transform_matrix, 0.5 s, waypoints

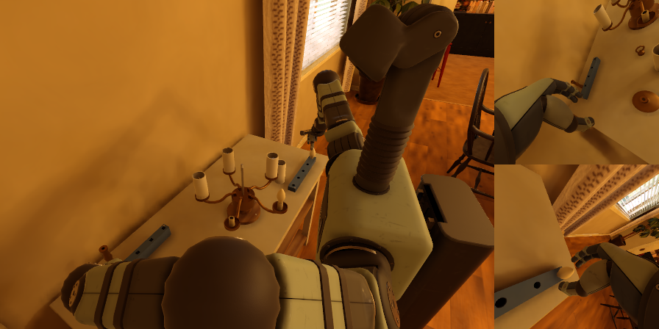R 184 -739 912, 0 2 -100, 24 -97 -2, 42, tips 13 12 105, 20 67 105, 5 66 105, -8 33 56. L 524 239 1090, -1 1 -100, -71 71 2, 42, tips 13 -12 104, 20 -66 106, 5 -67 106, -8 -34 55. Base. Camera 177 440 1642, 23 -77 -60, -96 -27 -2
right matrix: 0.972 0.235 -0.001 0.184 0.235 -0.972 0.016 -0.739 0.003 -0.015 -1.000 0.912; gripper: 0.042; thumb: 0.013 0.012 0.105; index: 0.020 0.067 0.105; middle: 0.005 0.066 0.105; ring: -0.008 0.033 0.056
left matrix: -0.706 -0.708 -0.014 0.524 -0.708 0.706 0.009 0.239 0.003 0.016 -1.000 1.090; gripper: 0.042; thumb: 0.013 -0.012 0.104; index: 0.020 -0.066 0.106; middle: 0.005 -0.067 0.106; ring: -0.008 -0.034 0.055
base: 0.000 0.000 0.000

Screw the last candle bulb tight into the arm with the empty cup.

right matrix: 1.000 0.001 -0.003 0.167 0.001 -1.000 0.006 -0.777 -0.003 -0.006 -1.000 0.900; gripper: 0.043; middle: 0.005 0.067 0.105
left matrix: -0.706 -0.708 -0.013 0.524 -0.708 0.706 0.010 0.239 0.002 0.016 -1.000 1.090; ring: -0.008 -0.034 0.056
